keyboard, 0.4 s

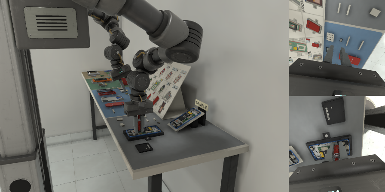R -24 391 817, 0 100 0, -92 0 -39, 15. L -95 297 1141, 32 94 15, -90 35 -26, 22. Base. Camera 430, 0 29 96, 100 0 0

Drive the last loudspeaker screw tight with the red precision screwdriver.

R> e50 x14
